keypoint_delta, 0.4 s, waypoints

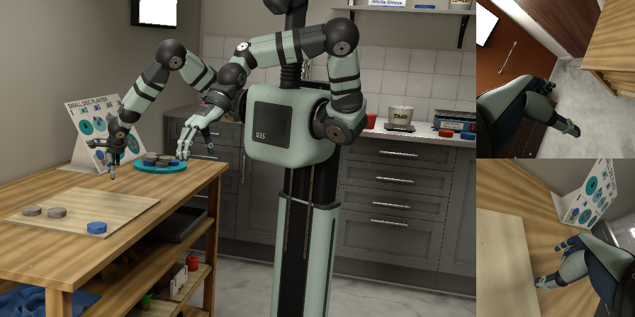R -401 474 1694, 1 100 1, -36 -1 93, 44, tips 13 0 105, 12 78 105, 5 36 62, -8 34 56. L -83 271 1188, 0 100 0, 68 0 74, 81, tips 13 10 103, 18 -89 104, 3 -89 105, -11 -90 102. Base. Camera 549, 1 23 97, 100 -6 0

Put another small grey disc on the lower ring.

R450507362515500501486501496t500500500i500500500m500501499r500500499 L500499500500501500500501500 B500500500
